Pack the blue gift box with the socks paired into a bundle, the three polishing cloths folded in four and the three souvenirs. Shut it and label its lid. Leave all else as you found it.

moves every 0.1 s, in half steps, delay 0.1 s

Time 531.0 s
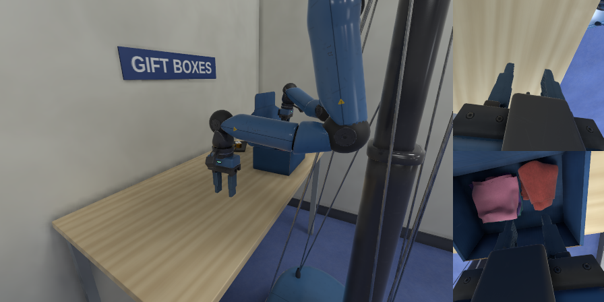C519 R583574552491599506555500583040e608534474 L498589404500600500584500445044e569532368

R515498495499536501500
R515498495499536501500
R517500494499536501500
R517500494499536501500
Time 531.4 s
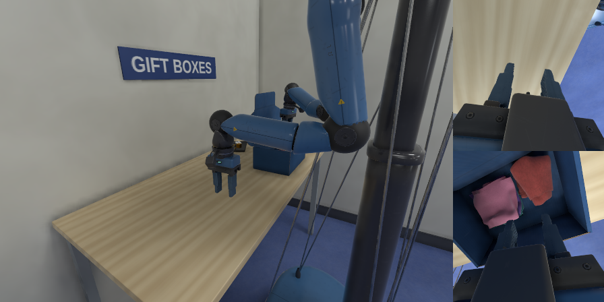C519 R586573551492599507575502567040e609535472 L498589403500600500584500445044e569532368

R517500494499536501500
R517498494499536501500
R518498492499536501500
R520500494499536501500
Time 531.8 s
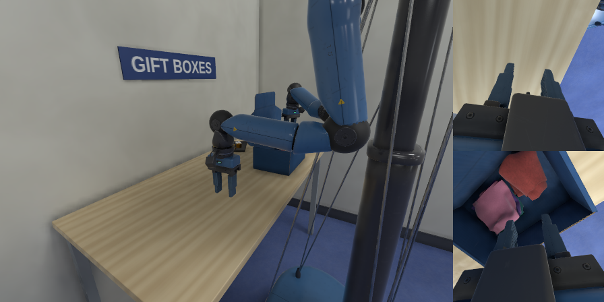C519 R590573550492599508590503543040e610535470 L498589403500600500584500445044e569532368

R520500494499536501500
R520498494499536501500
R521498492499536501500
R521500492499536501500
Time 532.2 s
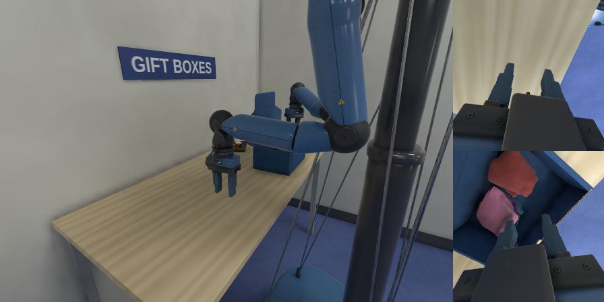C519 R594573549494599509598505517040e610535467 L498589403500600500584500445044e569532368

R522500494500536503500
R522498494500536503500
R521498492499536501500
R521500492499536501500
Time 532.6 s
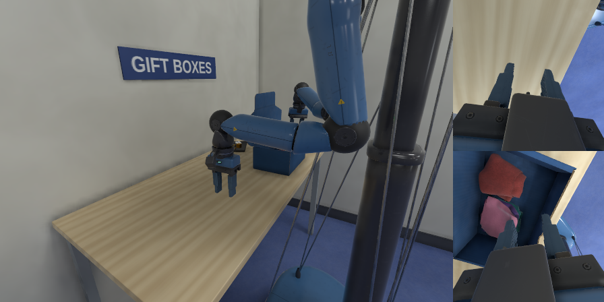C519 R599573547494599510599507489040e611535464 L498589403500600500584500445044e569532368

R521500492499536501500
R521498492499536501500
R521498492499536501500
R522500494497536503500
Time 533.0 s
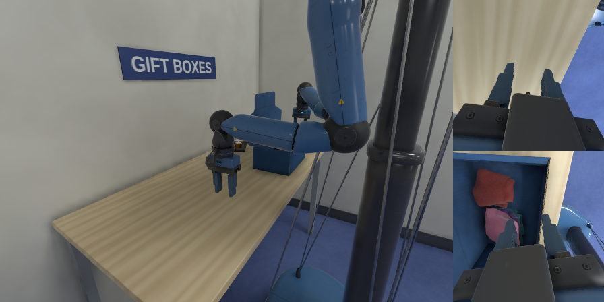C519 R603573545496599511592508462040e611535462 L498589403500600500584500445044e569532368

R521500492497536503500
R521498492499534501503
R521498492499534501500
R518498492499536501500
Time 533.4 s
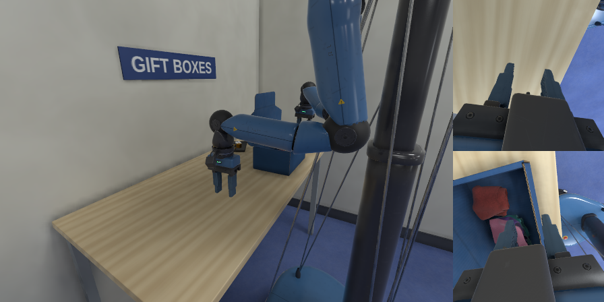C519 R608573544497599510578509438040e610535461 L498589403500600500584500445044e569532368

R518500492499536501500
R520500494499536501500
R518498495499536501500
R517498494499536501500
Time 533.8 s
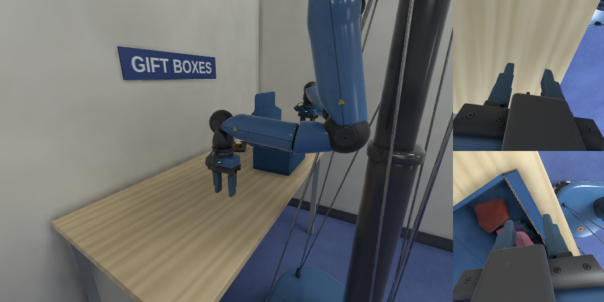C519 R612573542498600510558509419043e610535459 L498589403500600500584500445044e569532368

R517500494499536501500
R515500495499536501500
R514500494499536501500
R513498495499536501500
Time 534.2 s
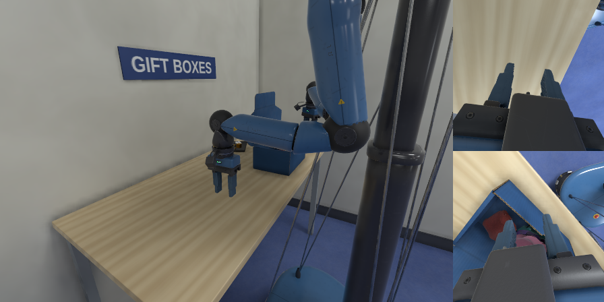C519 R616573541499600509534509406043e610534459 L498589403500600500584500445044e569532368

R513498495499536501500
R511500497499536501500
R510500496499536501500
R507500496499534501500
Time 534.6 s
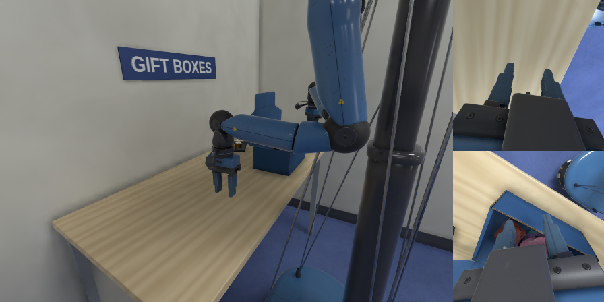C519 R618572540500600508510508401043e609534459 L498589403500600500584500445044e569532368

R504500498499520501500
R501500499
hold
hold
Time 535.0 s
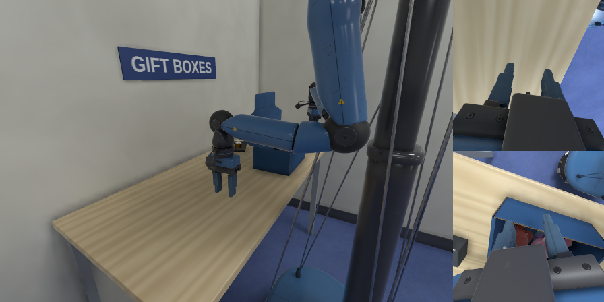C519 R620572539501600507490507401043e609534459 L498589403500600500584500445044e569532368

R500498500
B499498501
B498495503
B497492506
B496489508
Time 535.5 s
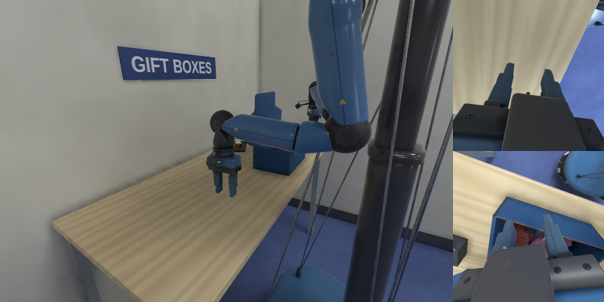C519 R620572540501600507491507401043e610534459 L499589403500600500584500446044e570532368

B495486509
B494483512
B492480514
B491476516
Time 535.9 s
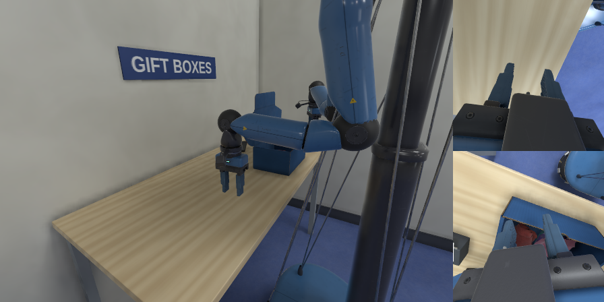C519 R621572545501600507494507400043e614534464 L505589404500600500586500449044e577532371

B491473518
B490471520
B488469522
B488466523
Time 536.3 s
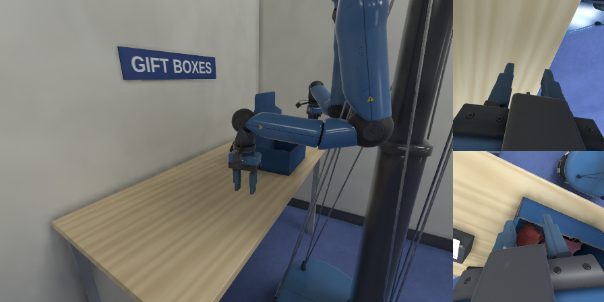C519 R624572553500600507499507400043e621534472 L515589406500600500588500453044e589532377

B487464525
B486462526
B486460528
B486458529
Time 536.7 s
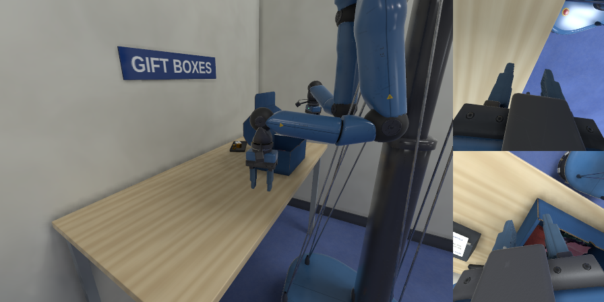C519 R627572566500600507508507401043e630534483 L531589411500600500592500461044e605532387

B485456530
B484455531
B484454531
B483453532
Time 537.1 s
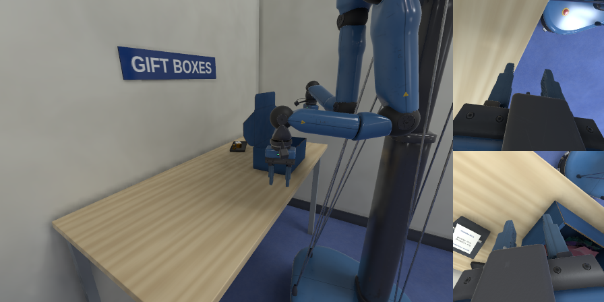C519 R629572581499600507517507402043e639534498 L547589417500600500595500470044e623532400

B483452533
B483452533
B483452533
B483452533
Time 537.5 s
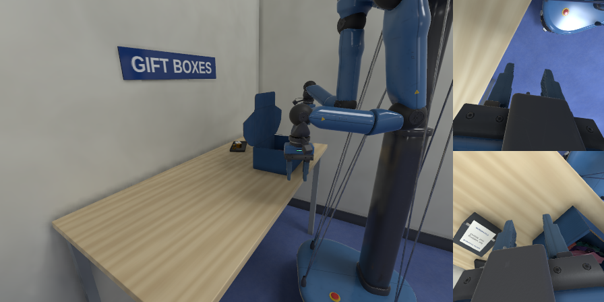C519 R630572596498600507527507404043e648534515 L565589426500600500598500479044e642532416

B484452533
B484452533
B483452532
B483454531
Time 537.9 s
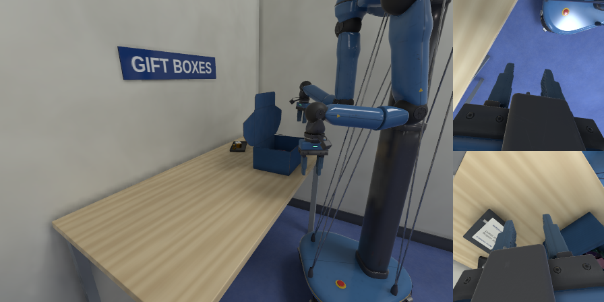C519 R628572612498600507536507407043e655534534 L582589436500600500599500489044e659532434

B484455531
B485456531
B485458529
B486460528
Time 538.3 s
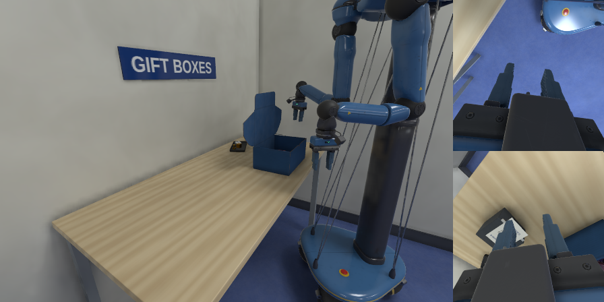C519 R626572627497600506545507411043e660534552 L596589447500600500600500499044e674532453

B487461526
B487463525
B487466524
B488468522
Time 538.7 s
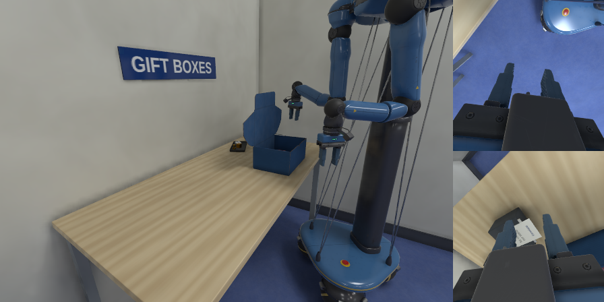C519 R623572638497600506551507414043e663534567 L606589457500600500600500506044e685532470

B490470520
B491473518
B491477516
B492479515
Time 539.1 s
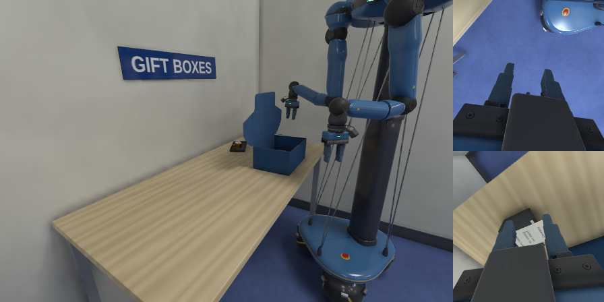C519 R620572649496600506557507418043e664534580 L616589466500600500599500513044e692532484

B493482513
B495485510
B496489508
B497492506
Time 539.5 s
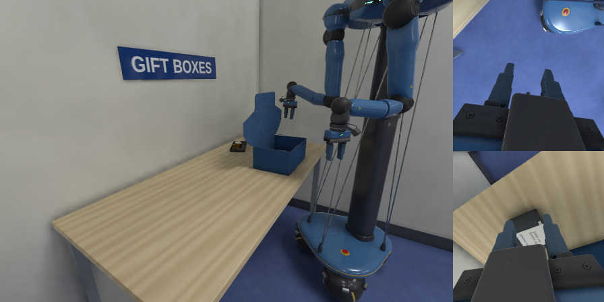C519 R618572654496600506560507420043e665534587 L620589472500600500599500516044e696532493

B498495503
hold
hold
hold
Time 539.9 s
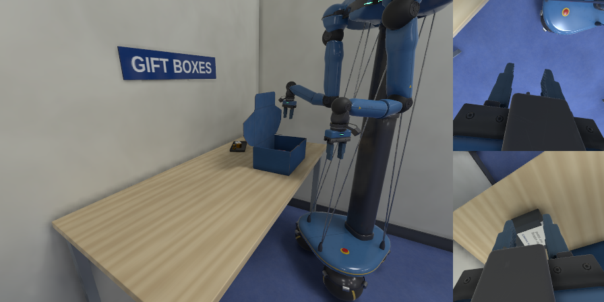C519 R617572655496600506561507421043e665534589 L621589473500600500599500517044e697532495

E492497
E471489
E448480
E437476
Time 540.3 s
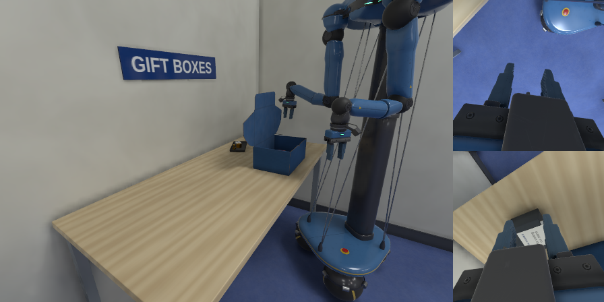C519 R617572655496600506561507421043e665534589 L621589473500600500599500517044e697532495

E448481
hold
hold
hold
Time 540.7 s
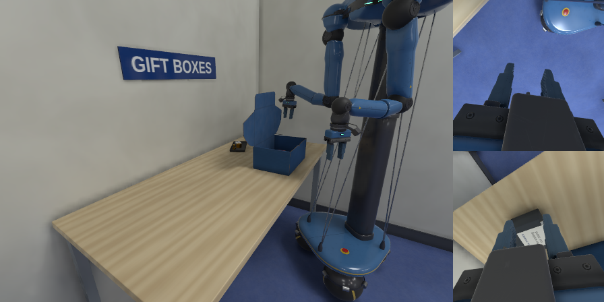C519 R617572655496600506561507421043e665534589 L621589473500600500599500517044e697532495

hold
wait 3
R500504500 L500504500
R500518500e500518500 L500518500e500518500
R500534500e500536500 L500534500e500536500
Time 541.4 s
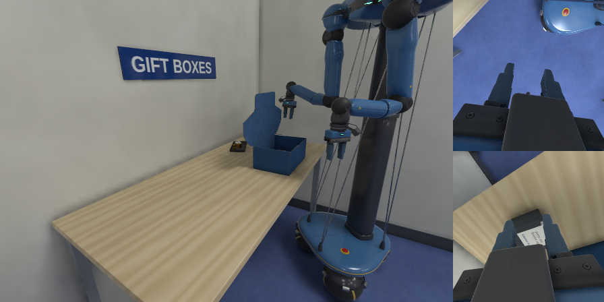C519 R617573655496600506561507421043e665534589 L621589473500600500599500517044e697532495

R500546500e502544499 L500546500e500544500
R500550500e501542497 L500550500e500542500
R500546500e501542497 L500546500e500542500
R500542500e500542500 L500540500e500542500
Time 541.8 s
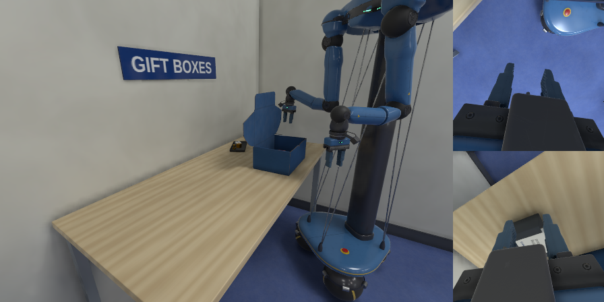C519 R617582655496600506561507421043e665543589 L621599473500600500599500517044e697540495

R500540500e500542500 L500540500e500542500
R500536500e500542500 L500536500e500542500
R500522500e499536503 L500522500e500536500
hold
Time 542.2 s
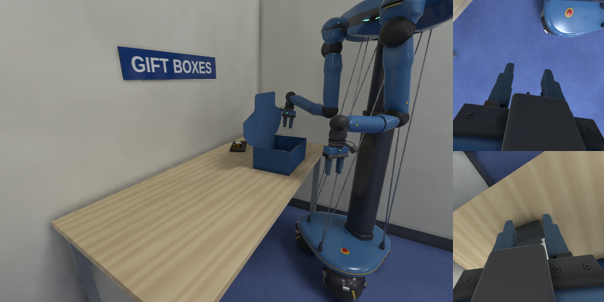C519 R617590655496600506561507421043e665552589 L621607473500600500599500517044e697550495

hold
hold
hold
hold
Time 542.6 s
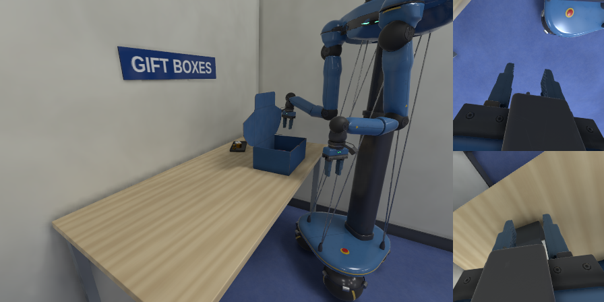C519 R617592655496600506561507421043e665554589 L621609473500600500599500517044e698552495

R469502509500498500503
R439502520498496501500
R423504527498496501500
R415504530498496501505
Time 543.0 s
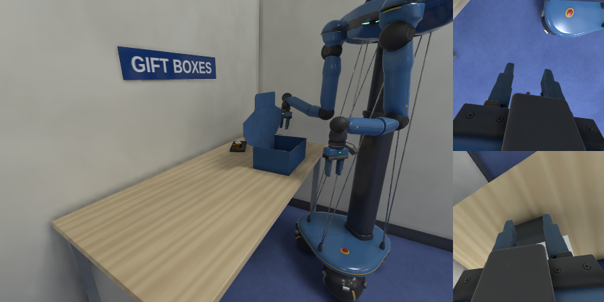C519 R609593658496600505562507422046e661555594 L621609473500600500599500517044e697552495

R409504530
R407502531501496502500
R408502528501496502500
R411504525499496503503
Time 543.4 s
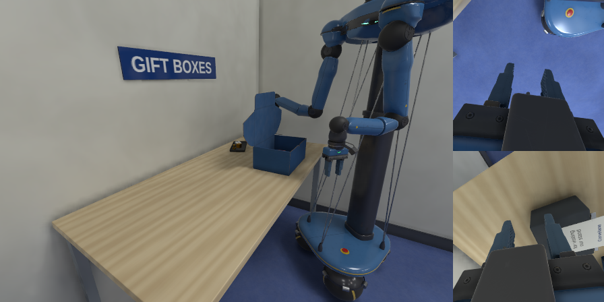C519 R589594665495600504564506424048e649553607 L621609473500600500599500517044e697552495

R416506519499496503500
R419506512499496503500
R420508503496494501500
R421512492491492499500
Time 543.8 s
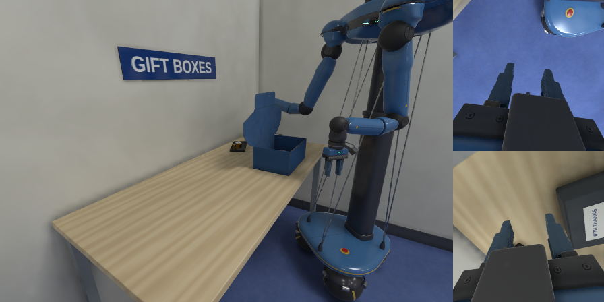C519 R570595669495600503567506426051e636549616 L621609473500600500599500517044e697552495

R417516481489492498500
R412520472489492500500
R411522464489490500500
R413524459489490500500
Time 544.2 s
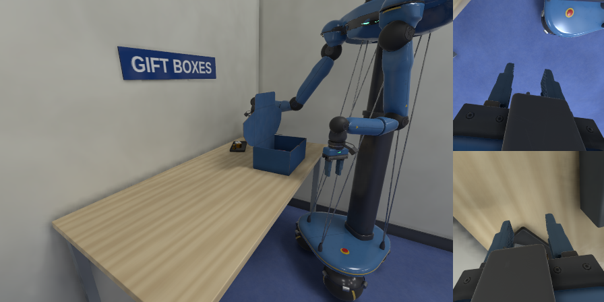C519 R554599665496600495570499429051e621542622 L621609473500600500599500517044e698552495

R418522455489492500500
R425520450489492500500
R440518449489490500500
R452516449491492499500
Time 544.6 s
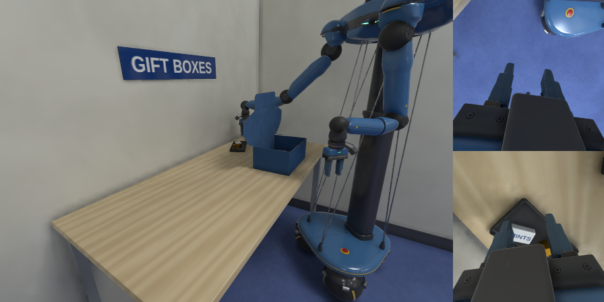C519 R534605654499599486576491435051e605530626 L621609473500600500599500517044e697552495

R465510449496496499500
R473506448498498501500
R479508448
R481508447500500500500
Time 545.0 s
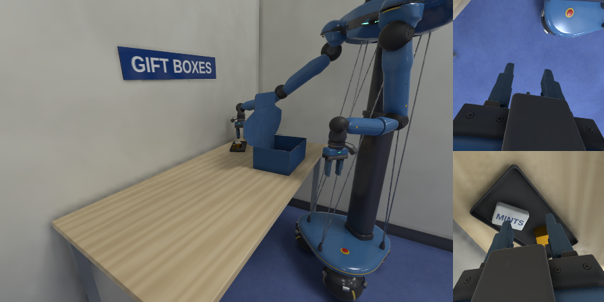C519 R526607642500598482578489438051e595521624 L621609473500600500599500517044e697552495

R485506450502500499500
R487504456
R489504464
R492502471
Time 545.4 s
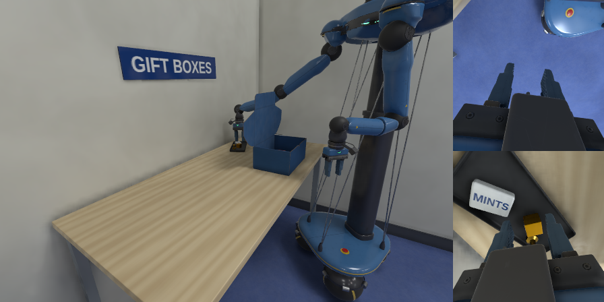C519 R523609632501599483578489438051e593521619 L621609473500600500599500517044e698552495

R496500482500500500500
hold
R500500500
hold
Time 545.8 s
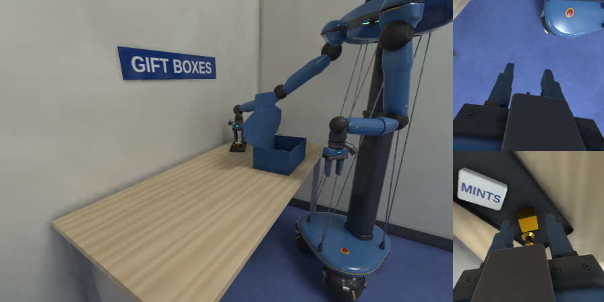C519 R522609629501599483578489438051e592521617 L621609473500600500599500517044e697552495

hold
R499508496501500502500
R497516492502500506497
R497520491503500508500
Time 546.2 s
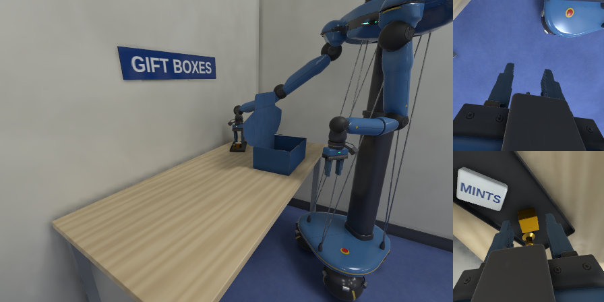C519 R522610628500599484578490438051e592520617 L621609473500600500599500517044e697552495

R497522492503500508500
R496520495501500508500
R497520497501500508500
R497516499503500508500
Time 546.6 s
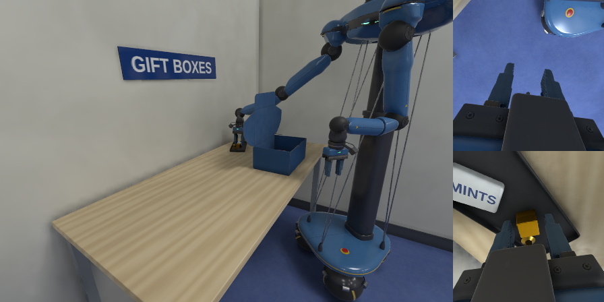C519 R521615627494599485578496438048e594523615 L621609473500600500599500517044e697552495

R497512499503500508500
hold
hold
R500500500501500502497
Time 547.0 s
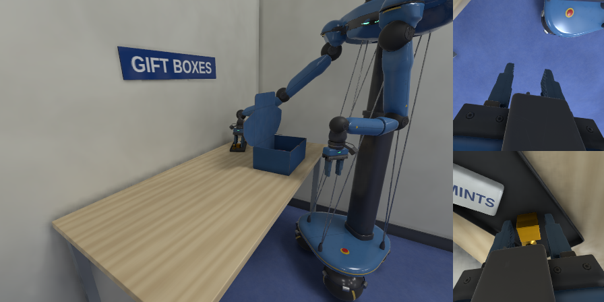C519 R520617627490599486578499438048e596526614 L621609473500600500599500517044e697552495

R500500500501500502469
R500500500500500500500
hold
hold
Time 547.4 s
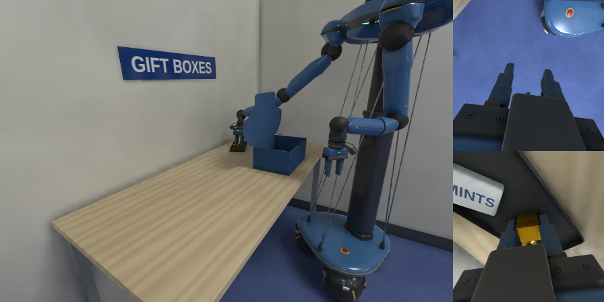C519 R520617627489599487578500438030e597526614 L621609473500600500599500517044e697552495

hold
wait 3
R502496499e500496500 L500496500
R502484499e500482500 L500484500e500484500
R500466500e500466500 L500468500e500468500
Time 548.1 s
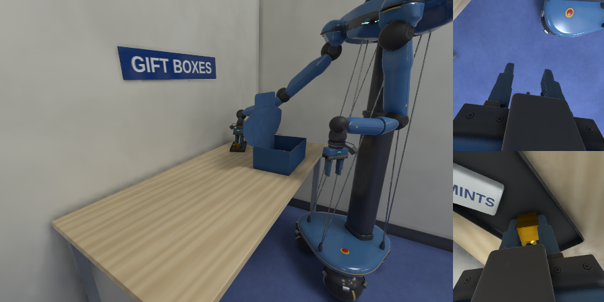C519 R521616627489599486578500438029e597526614 L621608473500600500599500517044e697551495

R500452500e502462499 L502454499e500458500
R502444499e508466499 L502446499e500458500
R502450499e506464498 L500450500e500458500
R500456500e500458500 L500456500e500458500
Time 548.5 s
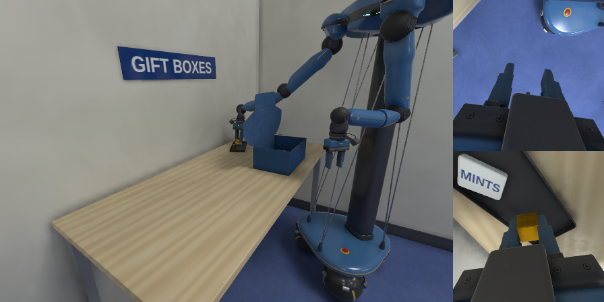C519 R520606627489599487578500438029e598519614 L621598473500600500599500517044e698543495

R500458500e500458500 L500458500e500458500
R500462500e496456501 L500464500e500458500
R502478499e491454503 L500478500e500464500
R500492500e492474503
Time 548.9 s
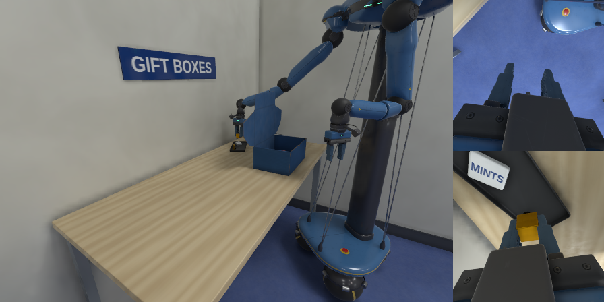C519 R520597627489599487578500438029e598509614 L621589473500600500599500517044e697534495

hold
hold
hold
hold
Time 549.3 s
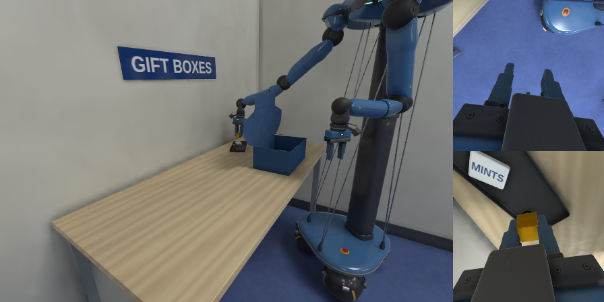C519 R520597627489599487578500438029e597506614 L621589473500600500599500517044e698532495

R514492521500498500500
R527486541502496499500
R537484551502496499500
R538484554501496497500
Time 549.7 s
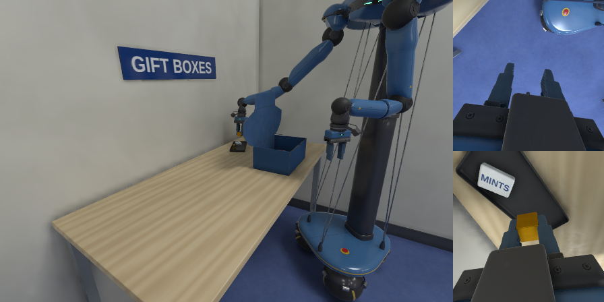C519 R524595632490599487580500439029e600509615 L621589473500600500599500517044e698532495

R539482556501496497500
R539480556501496497500
R541482556501494497500
R542480553502494499500
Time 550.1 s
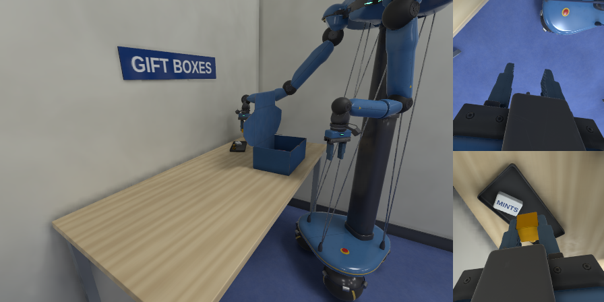C519 R533592645492599488582500442029e608514619 L621589473500600500599500517044e698532495

R547476549506496498500
R557474546509498497500
R569472539509498497500
R578470534509498497500
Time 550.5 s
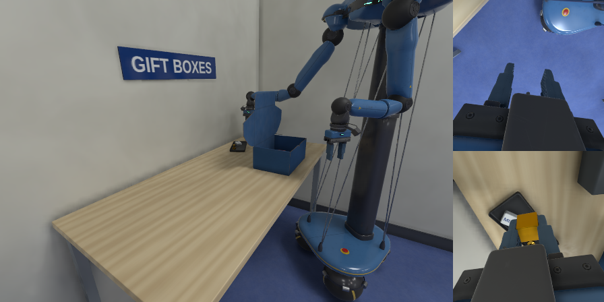C519 R544586655493599492583501444029e616519620 L621589473500600500599500517044e698532495

R583470526509498495500
R584470517509498495500
R582472505509498495500
R578474493509498495500
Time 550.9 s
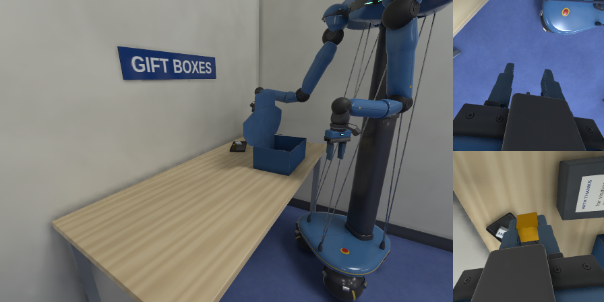C519 R563580660496600499584503446029e629527617 L621589473500600500599500517044e698532495

R574478482507498495500
R572480470
R578480462503498497500
R583480460503498497500
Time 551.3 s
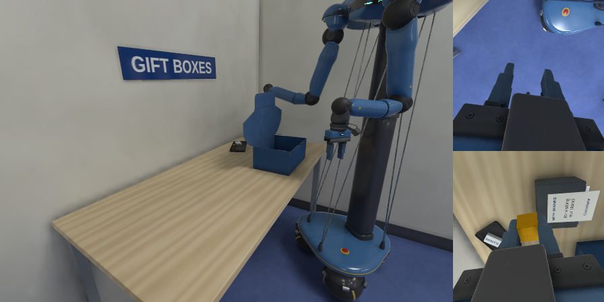C519 R579575655498600503585504447029e642532609 L621589473500600500599500517044e698532495

R583482460502498495500
R581486459502498495500
R571488462505498496500
R561488463505496496500
